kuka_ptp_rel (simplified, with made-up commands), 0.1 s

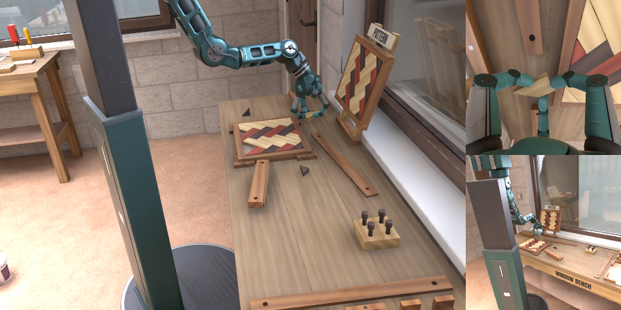R joints 7 16 69 -33 -60 -123, 508 -102 854, 1 0 -100, -60 80 0, 34, tips 0 -27 137, 18 10 136, -24 14 137. Torso joints 824. Base. Camera -354 -1180 1479, 40 78 -48, 86 -50 -10

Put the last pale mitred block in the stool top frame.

PTP_REL {A1 -0.46, A2 -0.16, A3 1.55, A4 -1.67, A5 -6.45, A6 6.25}
GRIP(19.0)
